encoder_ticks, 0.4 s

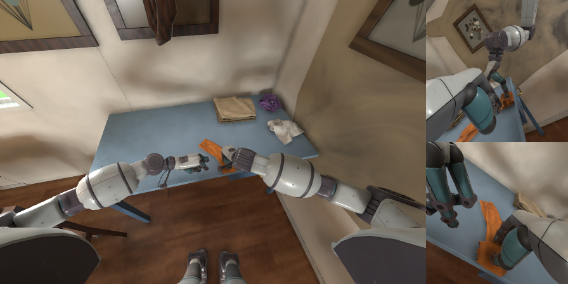R joints 38 45 -68 122 13 -71 62, 501 -78 837, 1 0 -100, 98 21 1, 31, tips 21 33 153, 30 84 154, 6 84 155. L joints 25 53 -55 113 116 -22 -76, 452 40 874, 17 -56 -81, -24 77 -59, 0, tips 30 -54 100, 26 -59 153, 8 -55 93. Torso joints 569. Base. Head 0 52. Camera 101 0 1542, 62 0 -79, 0 -100 0
2482,2558,1274,3433,2193,1244,2748,31,21,33,153,30,84,154,6,84,155,2333,2656,1418,3335,3369,1797,1181,0,30,-54,100,26,-59,153,8,-55,93,569,0,0,2048,2049,2640

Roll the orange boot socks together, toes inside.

2435,2573,1270,3449,2042,1303,2805,42,21,25,153,30,90,155,6,90,155,2334,2656,1418,3335,3368,1797,1181,0,30,-55,100,26,-60,153,8,-54,93,569,0,0,2048,2050,2640
